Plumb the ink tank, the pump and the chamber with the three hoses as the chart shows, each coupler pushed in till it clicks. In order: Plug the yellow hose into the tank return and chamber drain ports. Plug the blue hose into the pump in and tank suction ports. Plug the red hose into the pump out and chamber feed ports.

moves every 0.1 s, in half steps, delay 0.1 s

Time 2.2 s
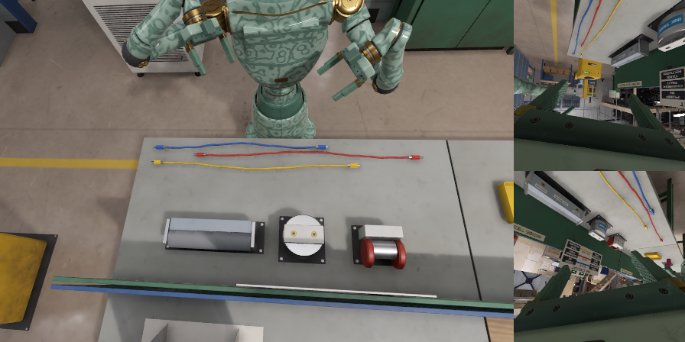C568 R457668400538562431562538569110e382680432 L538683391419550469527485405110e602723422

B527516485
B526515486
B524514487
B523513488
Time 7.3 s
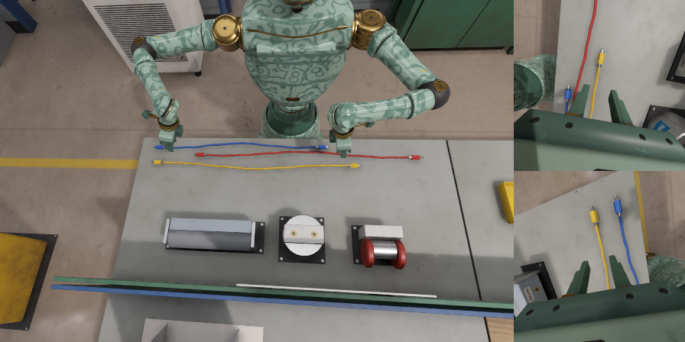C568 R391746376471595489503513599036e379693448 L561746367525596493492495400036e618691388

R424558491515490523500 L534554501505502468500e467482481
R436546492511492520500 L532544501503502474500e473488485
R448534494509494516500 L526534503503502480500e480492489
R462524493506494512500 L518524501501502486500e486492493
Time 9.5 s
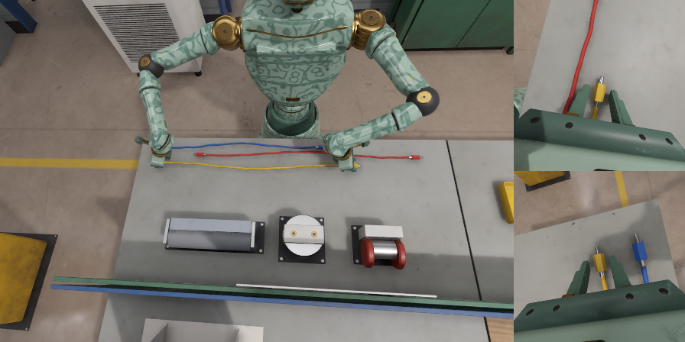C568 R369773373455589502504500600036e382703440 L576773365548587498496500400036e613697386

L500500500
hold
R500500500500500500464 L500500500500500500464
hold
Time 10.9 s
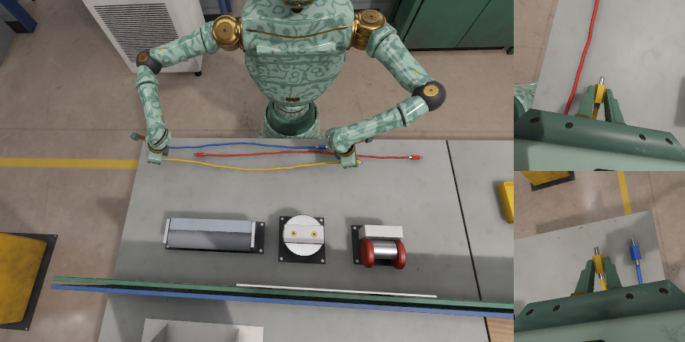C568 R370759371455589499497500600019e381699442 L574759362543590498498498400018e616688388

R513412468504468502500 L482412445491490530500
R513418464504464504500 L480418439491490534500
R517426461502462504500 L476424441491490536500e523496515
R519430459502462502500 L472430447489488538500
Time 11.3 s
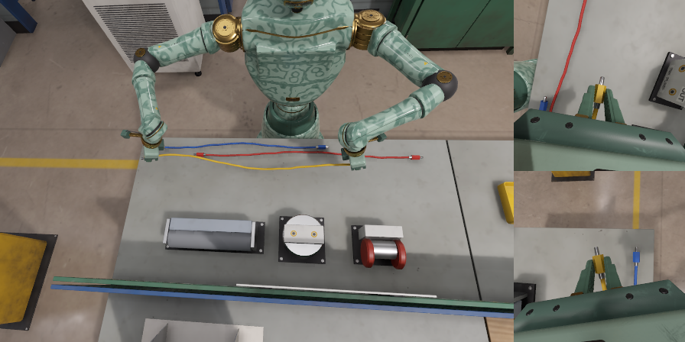C568 R372744365454588491476497597019e381696440 L571744352524597495505493400018e620684390

R519430459502462502500 L470434457489488538500
R519430459504462504500 L467432461489488538500
R521434459502462504500e507478474 L465436465489488538500
R525442459502462504500e507474476 L461442465489488538500
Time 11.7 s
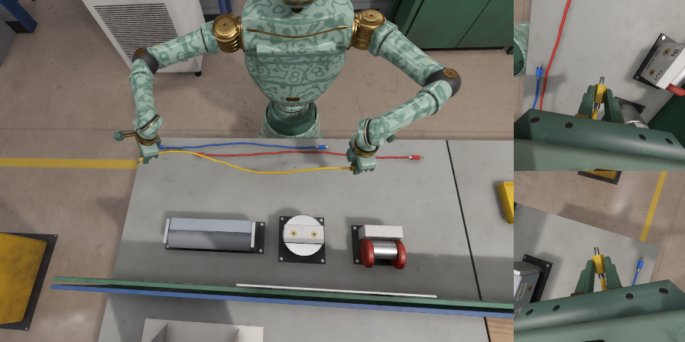C568 R376729356456588481450495587019e382693437 L564729343497599489516489402018e623684392

R527454459502462502500e507474478 L461454463489488538500
R531466461502462502500e507478480 L459464459489488538500
R535484463502462502500e507484480 L456482454489488536500
R543500464502462502500e507488482 L456492448487490536500
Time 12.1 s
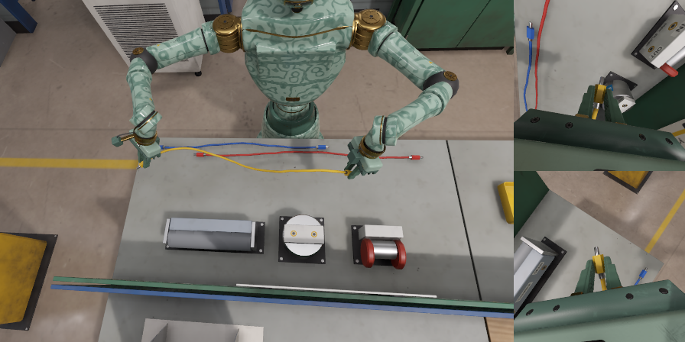C568 R382721348461587471429492570019e383688432 L555721335472594481527488404018e623687392

R553514468502462502500e507490482 L458500439487488538500
R563524472502462502500e507496484 L458502431489488540500
R573536475502462502500 L455506426489488538500
R577544475504462502500 L451506422487488538500
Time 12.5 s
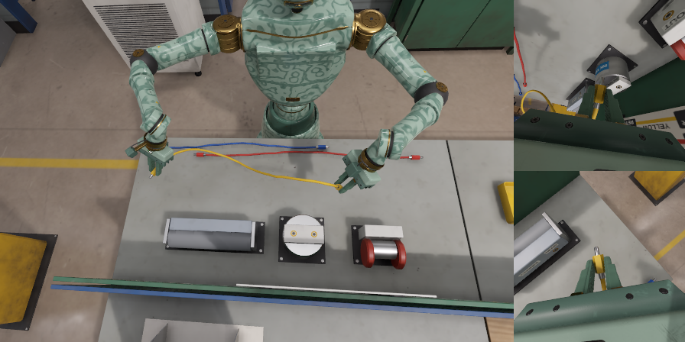C568 R393725341468587463413489548019e385686428 L546720321450582471538491408018e620696390

R579554473504462502500 L445510418487488538500
R577562467502462502500 L439510414489488538500
R565576460502466502500 L427514417489488534500
R548586454502470500500e523522463 L417520423489490530500
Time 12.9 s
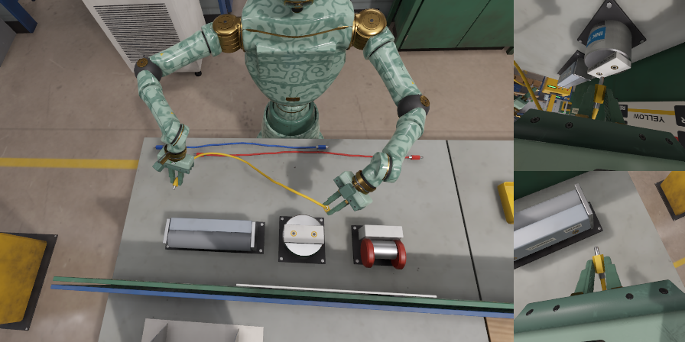C568 R409737334477588458404486522019e388690422 L535722304433564462547496412018e609705386

R532588457502476500500 L418524437491492522500
R523582463500482500500 L424524451495494516500
R515572471500488500500 L437520464496494510500
R509560478498494500500 L449516474496496506500
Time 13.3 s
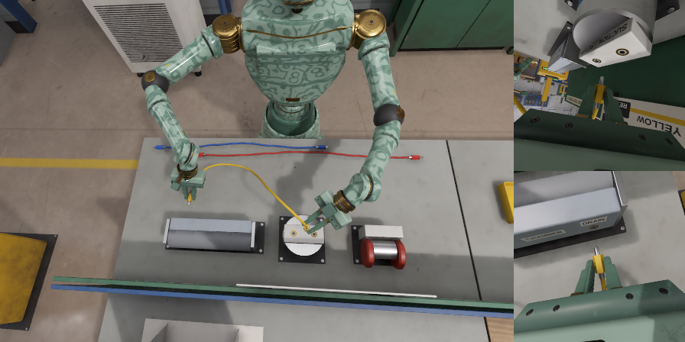C568 R416755325484589456401485507019e393696414 L519727291426551456551500414018e591710381

R505542484498496500500e515508481 L463512483496498504500
R502528490e510498488 L474508491
R500510496
L496498500
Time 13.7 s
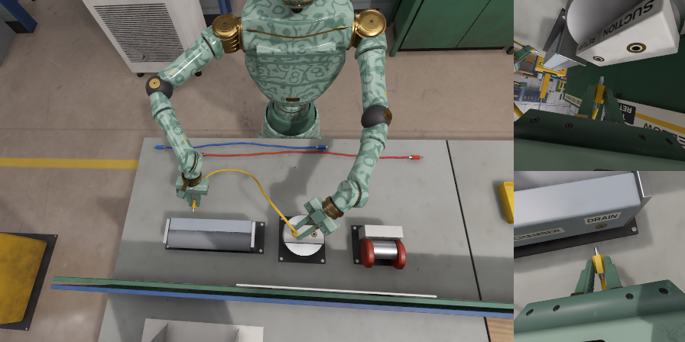C568 R417763322485588455401485504019e396698411 L512729288426549454552500415018e581710380

hold
R500498500
hold
hold
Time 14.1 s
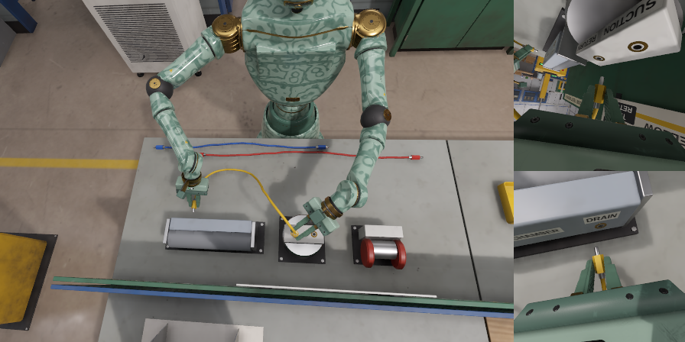C568 R417763322485588455401485504019e396699410 L512729288426549454552499415018e580709380

hold
hold
R500496502 L500498502
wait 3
R496496496502500502500 L500502506500500502500
R492496490 L498506510
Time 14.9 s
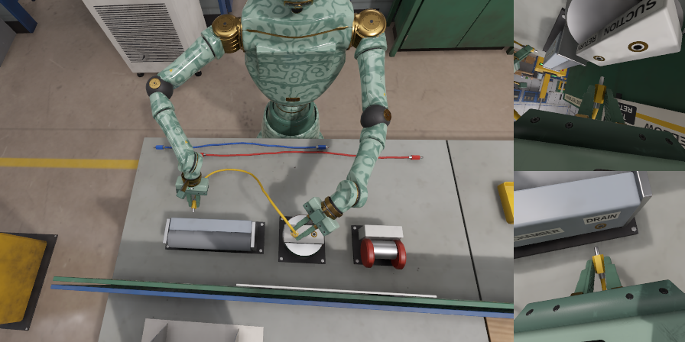C568 R417763322485588455401485504019e396699410 L511729288426549454552499415018e580709380

R489494484 L498512512
R487494482500498500500 L497516514502500502500
R485492483 L497514514
R487494484 L498512512500500502500
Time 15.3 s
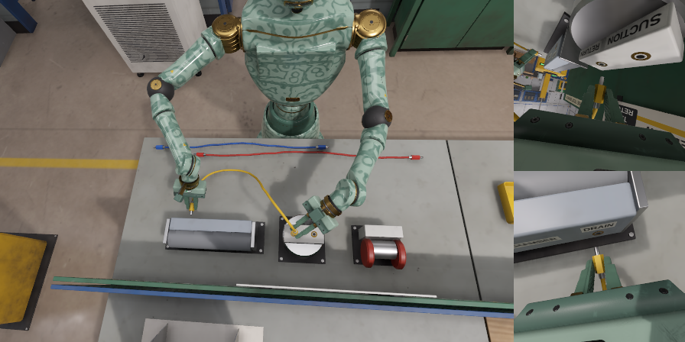C568 R414762318485589456401485503019e398698408 L511732290425548454553500415018e583713381

R491496484 L500514508
R497498484 L500516504
R499498486 L500514502
R499498486 L498514502
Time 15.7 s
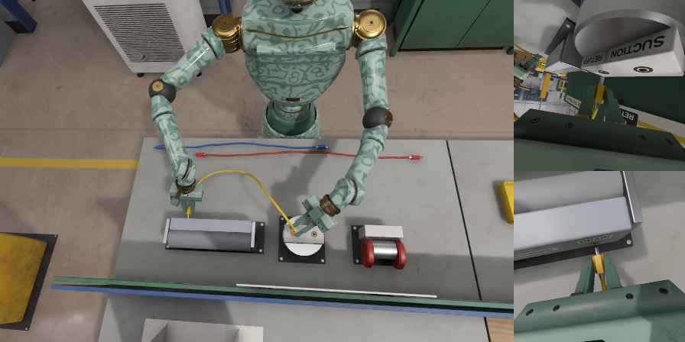C568 R413762315485589456401485503019e400698407 L511735291425548454552500415018e583715382

R499498486 L500514502
R500498488 L500512502502500500500
R500496492 L500510502
R500498494498500500500
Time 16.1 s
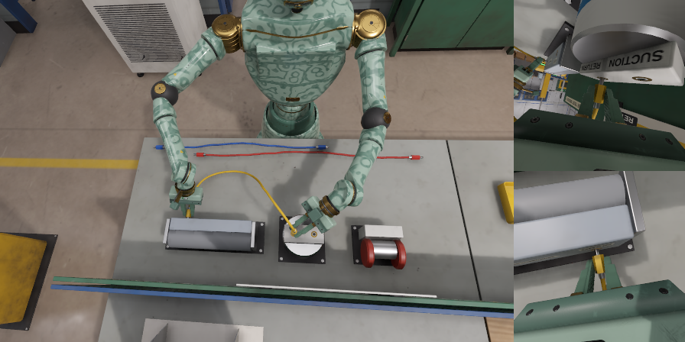C568 R413762313485589457401485503019e402699404 L511737291425547454553500415018e583716382

hold
hold
R500496488 L500512504502500498500
R499496480496500500500 L500522504
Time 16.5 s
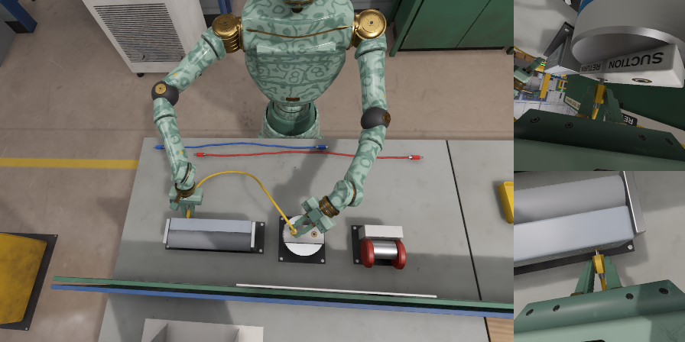C568 R413762312485589457401485503019e403699404 L511738291425547453553500415018e582716382

R501498478 L502530504504502496500
R499496478494498500500 L500534504506502496500
R499496474 L500538504
R499498472 L500538504
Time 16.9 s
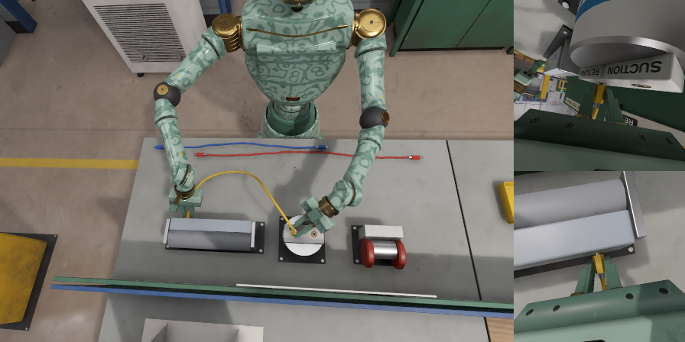C568 R412762310486589456401485503019e404699403 L511740291425547453553499415018e582717383

R499496478494500502500 L500532504
hold
L500534504
hold
hold
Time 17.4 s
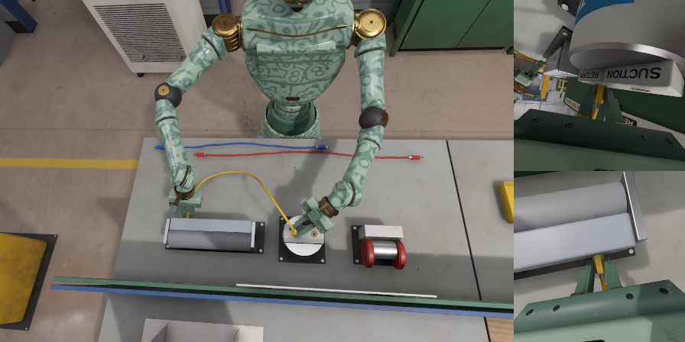C568 R412762310485589456401485503019e405699402 L511740291425546453553499415018e581718383

R499496486498500502500 L500520504508502498500
R500498494500500502500 L500506502506502500500
R500498500 L500500502
R502498504 L500494502
hold
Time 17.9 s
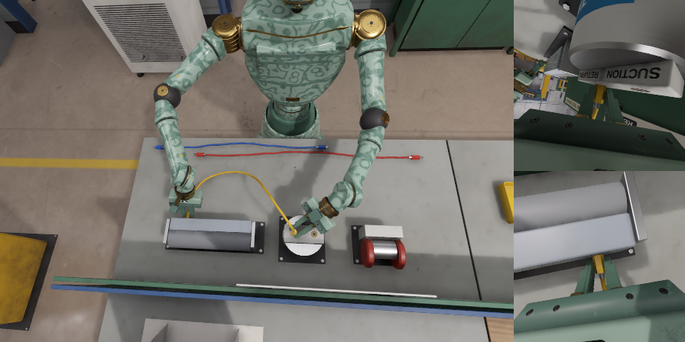C568 R412762310484589457401484503019e404699403 L511740291425547454552500415018e582717383

hold
hold
R502498502 L502496504
R502498500500500498518 L502498504500500500518
hold
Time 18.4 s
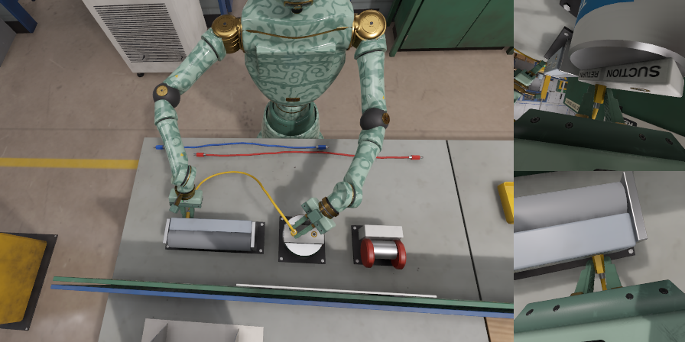C568 R412762310484589456401484504019e404699403 L511740291425548454552501415018e582717382

hold
hold
R500498502 L502500502
R502492504 L512492508
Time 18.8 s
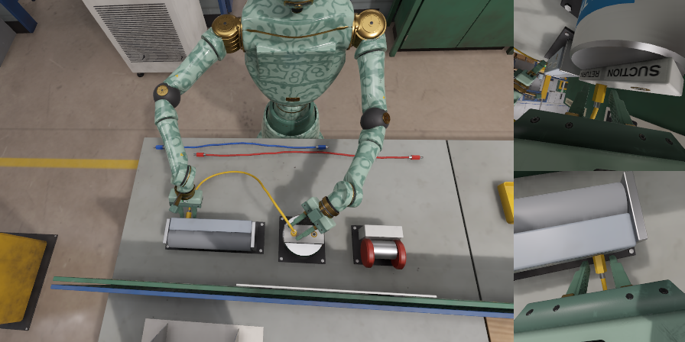C568 R413762310485589456401485504037e404699403 L511740291425548454552501415036e582717383

R504482506 L528482513
R506470512 L549470524
R507458520500504500500 L563460538500500496500
R501444536500510500500 L566456558502502492500e593498525
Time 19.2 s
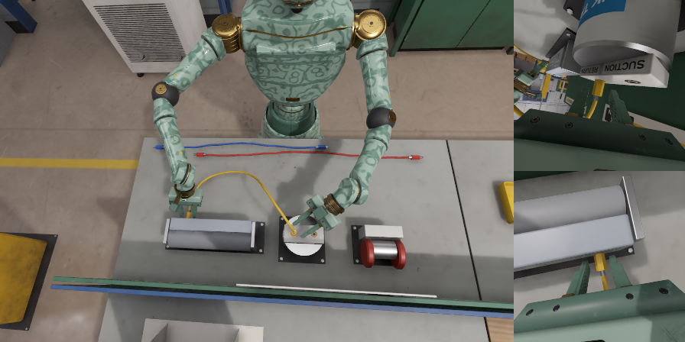C568 R414758311485589456401485504037e402696404 L518736295425548454553501415036e595718385

R494432552500516500500 L559456576503506486500e589488527
R484432567498524498500 L541464589507510476500e575472519
R477440573496532498500 L523474593511512468500
R473452573496536498500 L509484590513512464500
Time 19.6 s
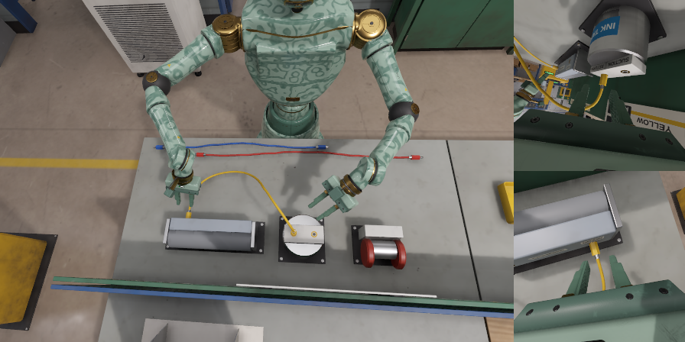C568 R412744323480588457403486517037e394689413 L529728310431559459549496413036e611713389

R475458571498538498500 L505490584513512462500
R475464571498538498500 L505492580513512462500
R474470569498538498500 L505494578513514464500
R472478569498538498500 L505496578513514464500
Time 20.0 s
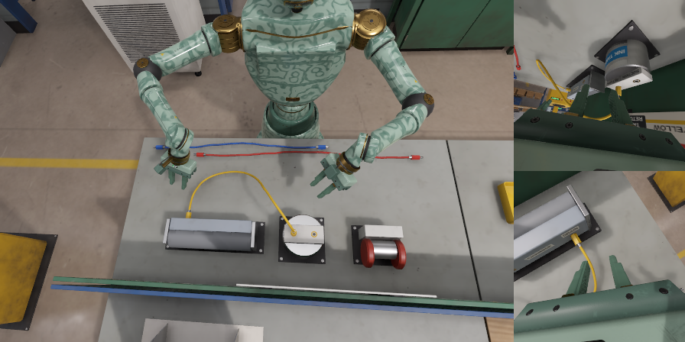C568 R407736337470587461410488543037e388685422 L530726327446578469541492409036e614702388

R472486569498538498500 L505500576511512462500
R470494569496538498500 L505506576511512462500
R466504567496538498500 L503512574513512462500
R462512565498538500500 L503522572513512462500
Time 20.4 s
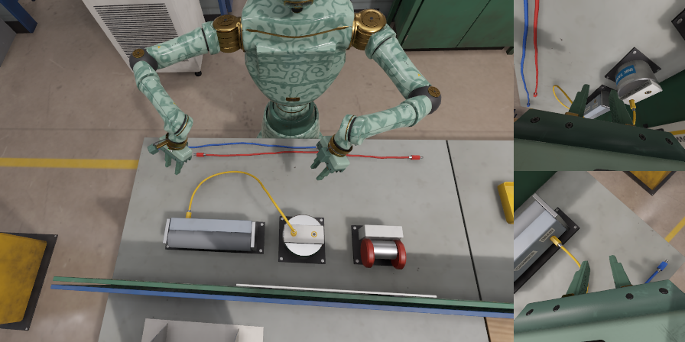C568 R401734351462587468425491565037e384685431 L531727343466592479530489405036e613693386

R460520563498538500500 L501532570513512462500
R458526562498538498500 L502542568513512462500
R456532562496538498500 L502548568513512464500
R454536562496536498500 L502552568511512464500
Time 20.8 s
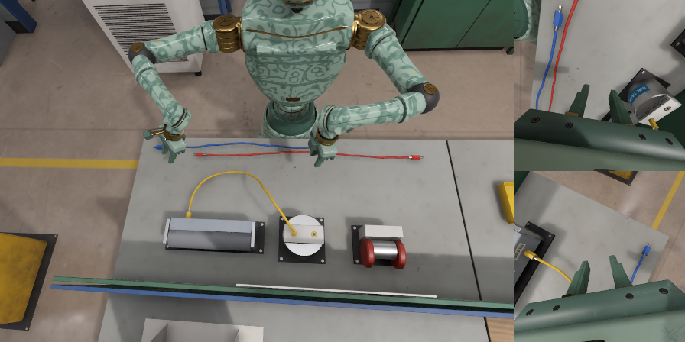C568 R393738364456587477445494583037e381687440 L532735357491599488520490402036e605687382

R454538562496536498500 L504556568511512464500
R452542564498536498500 L507556570511512464500
R452544564498536498500 L511556570511512464500
R454546562496534498500 L518554567511510466500
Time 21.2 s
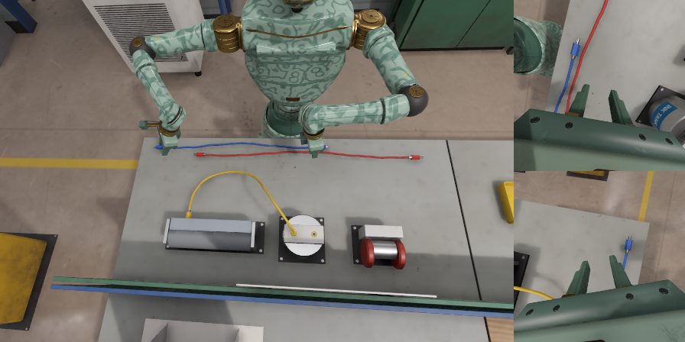C568 R384746375452587486465497594037e379689448 L533745369513599495511493401036e598687380

R456548558496530500500 L526550565511510470500e464520493
R464546549498524500500 L530544555507508476500
R471538537498520500500 L528536545505506482500
R479528527498514498500 L521526531504504488500
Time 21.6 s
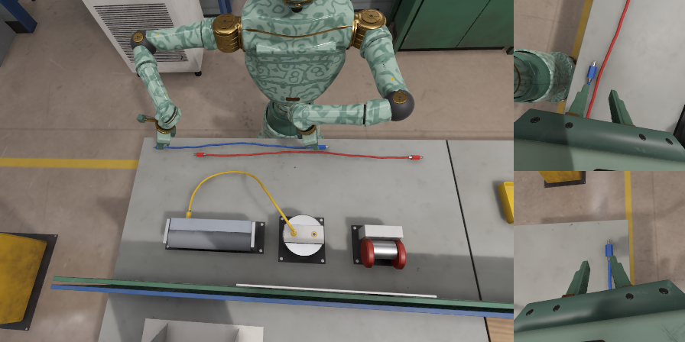C568 R375757388451587495488499599037e378690457 L539757383536593499502498400036e589690378

R487518518500508498500 L513518522504502492500
R494508510500504500500 L506508512
hold
L502500500500500500500
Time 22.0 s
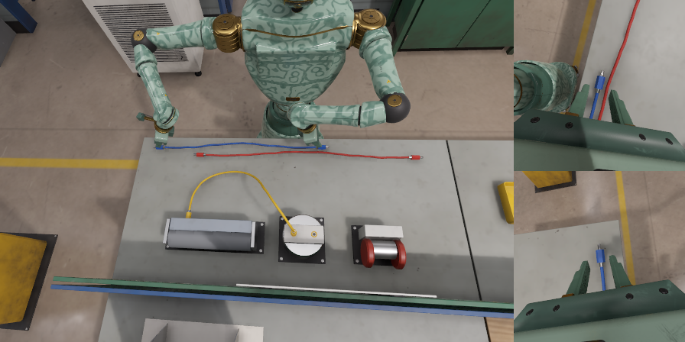C568 R372760391451587497494500600037e378691458 L541760387541591501501500400036e588692378

hold
R500500500 L500500502500500500491
R498506500500504500500 L502508502500502500500
R496516500500508500500 L508518502500504500500
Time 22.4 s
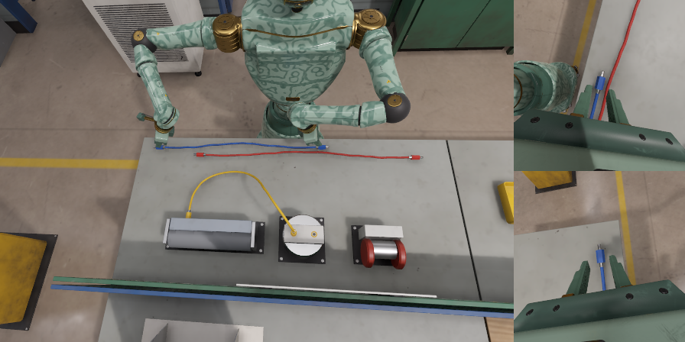C568 R372760391451587497494500600037e378691458 L541760387541591501501500400027e588692378

R492532500500512500500 L514534503500504498500
R488544500500512500500 L518544505500504498500
R488542498500508498500 L514544503
R488532500 L512534502
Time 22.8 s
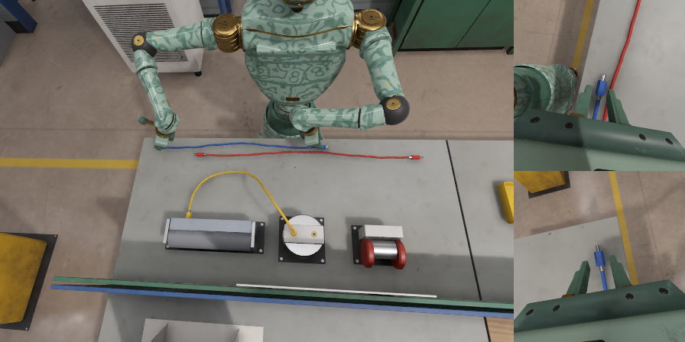C568 R370769391451587502502499600037e378692454 L544769387542591499498500400027e589696379

R492520500 L508522504
R494514502 L506514508
R494512502 L506514506
R494514500 L506514504
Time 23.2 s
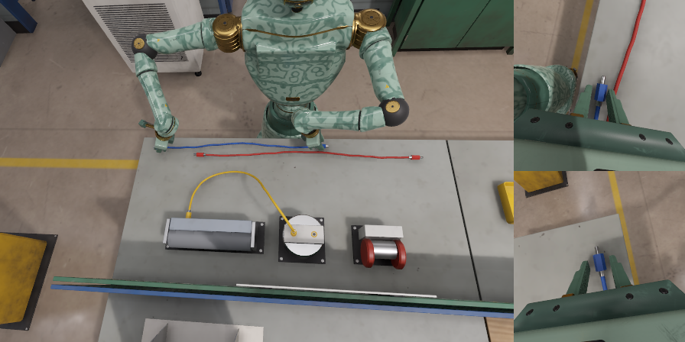C568 R368773391451587502503500600037e379692453 L546773388542591499498500400027e590699379

R496508500 L504508502
hold
L500500500
R500500502500500500464 L500500500500500500473
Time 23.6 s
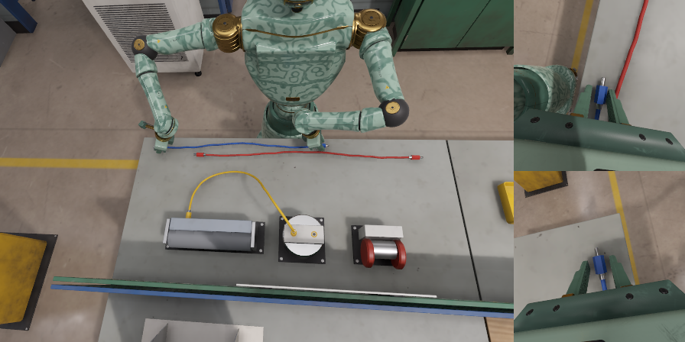C568 R367774391452587502502500600037e379693452 L546774388542591499498500400027e591700379

hold
hold
R502498500
hold
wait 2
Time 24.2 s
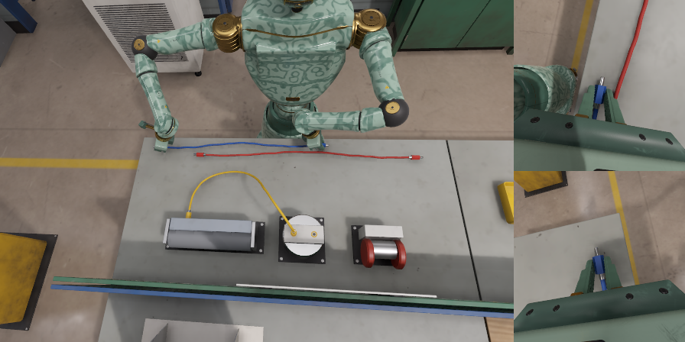C568 R368774391452587502503499600019e379693452 L546774388542591499498500400018e591700379

R500484500498500500500 L498486500
R502468500 L496468498500502500500
R506446498498502498500 L494446498500504500500
R510430492496506494500 L496430494500508500500
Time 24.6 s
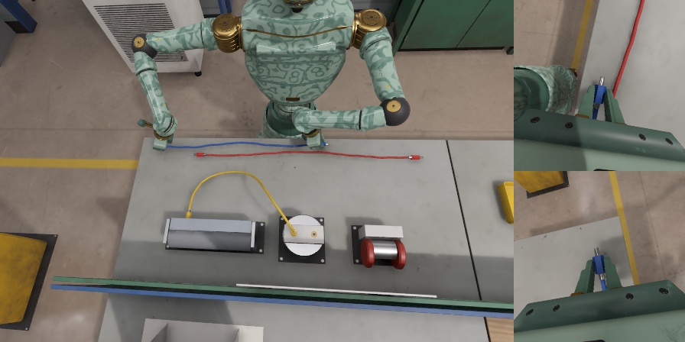C568 R368768391452588501503501600019e378692455 L545768388542591499496500400018e590695379

R521416475490510486500 L501416482500516500500e510438498
R533412459485516481500 L511412470502524498500e516430503
R542416442483518477500 L519416459502528498500
R550426432481520475500 L520426451502530498500
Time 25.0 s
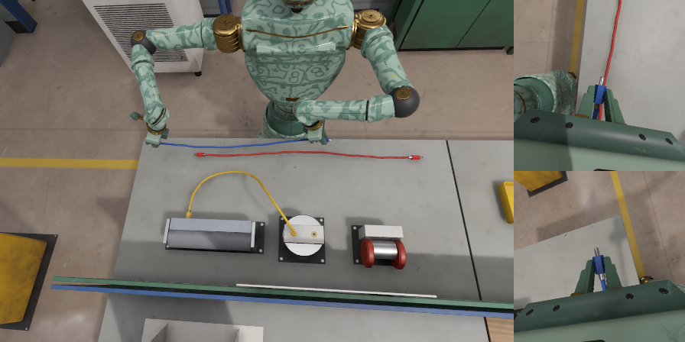C568 R374750383463593496513509599019e378689454 L547751382541591493481501402018e594681379

R556436430479520473500 L522436449502532498500
R561440428479520473500 L526440447502534498500
R570442429479520473500 L536442447500532498500
R582444433479520473500 L546444448500530498500
